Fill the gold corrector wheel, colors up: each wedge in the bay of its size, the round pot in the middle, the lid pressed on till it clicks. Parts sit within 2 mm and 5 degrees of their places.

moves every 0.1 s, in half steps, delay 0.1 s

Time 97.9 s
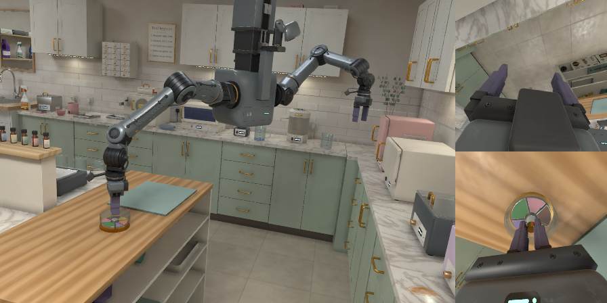C513 R403643574500600500460500592017e455523600 L681558740500600500429500429094e631475795

R499510502
R500510500
R500508500
R500508500
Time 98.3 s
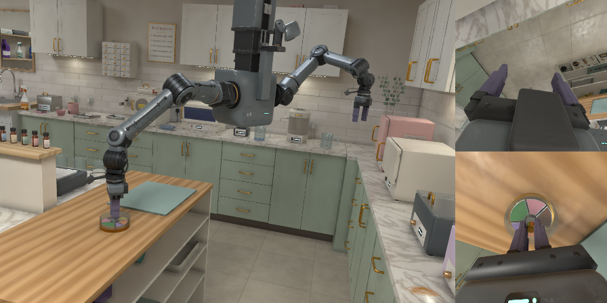C513 R403645574500600500460500592017e454524600 L681558740500600500429500429094e631475795

R500506500
R500504500
R500506500
R500508500
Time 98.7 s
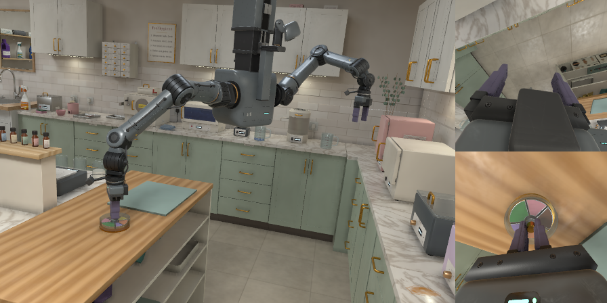C513 R403646574500600500460500592017e454525601 L681558740500600500429500429094e631475796

R502512501
R502514501500500500500
R502516501
R502518501
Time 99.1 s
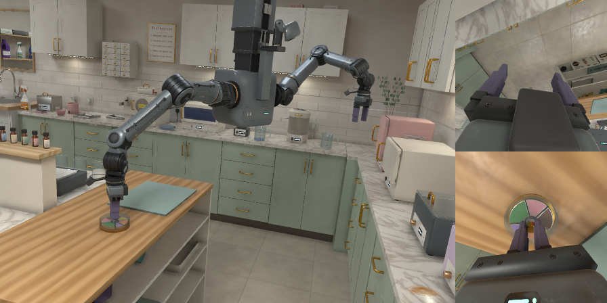C513 R403646574500600500460500591017e453525601 L681559740500600500429500429094e631475796

hold
hold
R502510501
R502506501
R502500501
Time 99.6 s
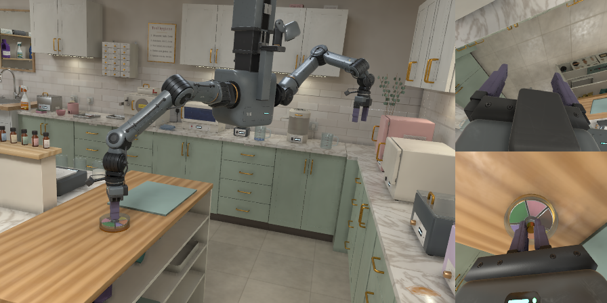C513 R403647574500600500459500591017e453525601 L681559740500600500429500429094e631475796

R502496501
hold
hold
hold
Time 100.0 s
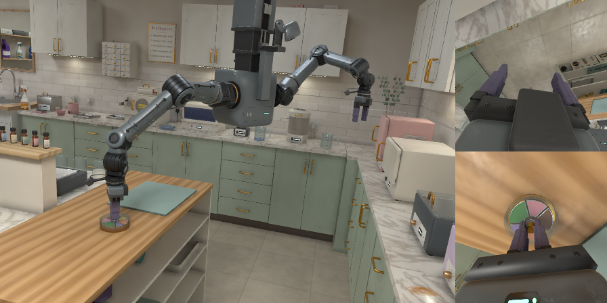C513 R403647575500600500460500591017e454525601 L681558740500600500429500429094e631475795

R500498500
hold
hold
hold
R500500500500500500515
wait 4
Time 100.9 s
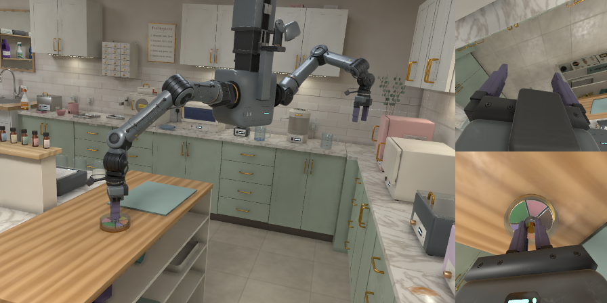C513 R403646575500600500460500592032e454525601 L681558740500600500429500429094e631475795

hold
hold
R500492500
R500484500
R502468501
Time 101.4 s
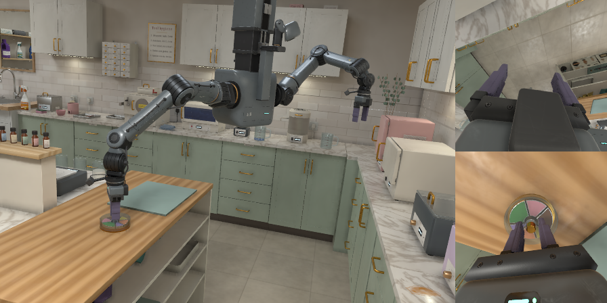C513 R403645575500600500460500591032e454524600 L681558740500600500429500429094e631475796

R503454504500500500528
R509444509
R518438521
R525436529
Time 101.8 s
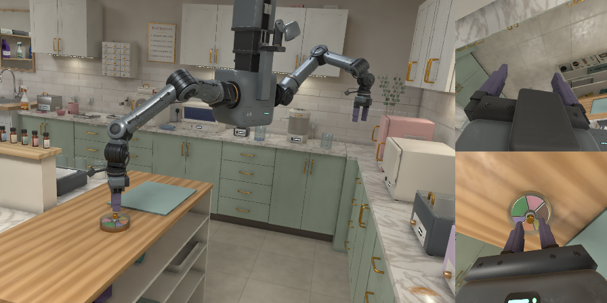C513 R404635576500600500460500591032e461516599 L681558740500600500429500429094e631475795

R529438531
R526442532
R525446529
R519460524
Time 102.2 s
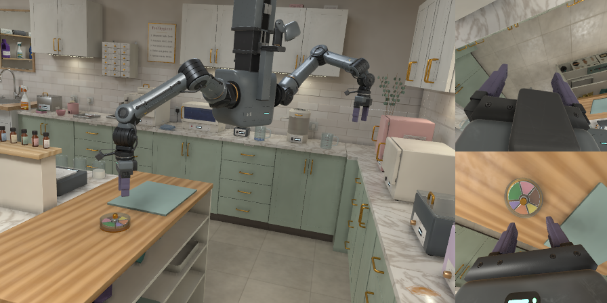C513 R410621583500600500460500592060e472506598 L681558740500600500429500429094e631475795

R513476514
R505490507
R501496503
hold
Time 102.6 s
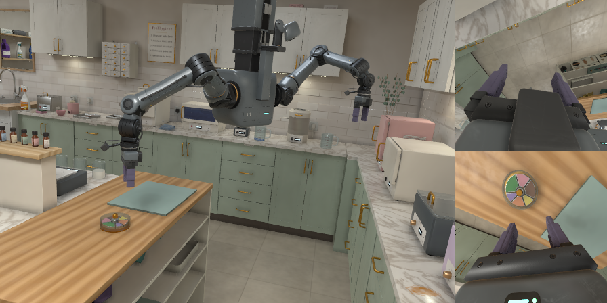C513 R413616586500600500460500592060e474504599 L681558740500600500429500429094e631475795

hold
hold
hold
hold
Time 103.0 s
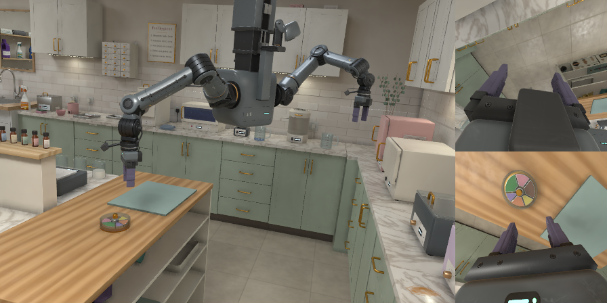C513 R413616586500600500460500591060e474504599 L681558740500600500429500429094e631475795

hold
hold
hold
hold
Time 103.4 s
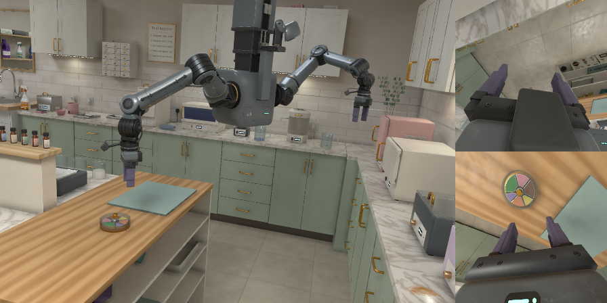C513 R413616586500600500460500591060e474504599 L681558740500600500429500429094e631475795

done
